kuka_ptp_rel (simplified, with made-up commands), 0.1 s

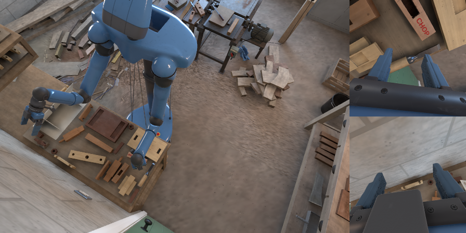R joints 6 46 109 0 -103 6, 707 -278 1342, 78 -8 -62, -16 -98 -8, 94. L joints 10 17 91 0 -108 42, 530 291 937, 0 0 -100, -78 62 0, 57. Torso joints 771. Base. Camera 657 568 2443, -36 -16 -92, -50 86 5

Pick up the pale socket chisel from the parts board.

L: PTP_REL {A1 0.12, A2 0.12, A3 -0.46, A4 -0.18, A5 0.74, A6 3.79}
